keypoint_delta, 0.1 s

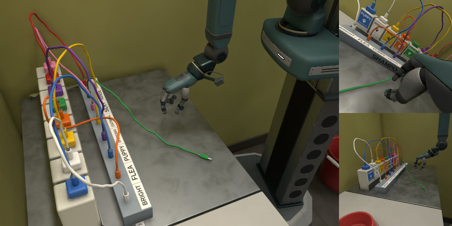R 13 616 761, -16 97 -17, -95 -20 -23, 14, tips 15 26 124, 15 68 125, 6 44 74. Base. Camera 726, 1 64 77, 100 -1 0

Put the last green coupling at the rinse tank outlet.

R519504469499502517510505510t500500500i500500500m500500499 B500500500
